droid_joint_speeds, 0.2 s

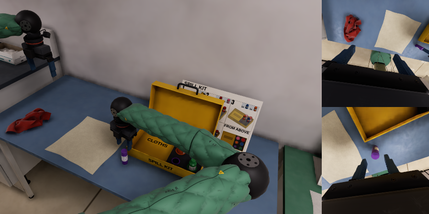R joints 91 44 -98 119 -93 83 -94, 654 -123 889, 0 0 -100, -18 -98 1, 50. L joints 110 59 -93 114 -75 98 -124, 679 296 1136, 0 0 -100, 0 -100 0, 110. Torso joints 613. Base. Camera 84 -507 1634, 74 29 -61, 41 -91 6

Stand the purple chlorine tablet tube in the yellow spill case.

[-0.06, -0.02, -0.03, -0.02, -0.07, -0.04, 0.00, 0.54, 0.00, 0.01, 0.00, 0.00, 0.00, 0.00, 0.00, 0.00, 0.000, 0.000, 0.000, 0.00]
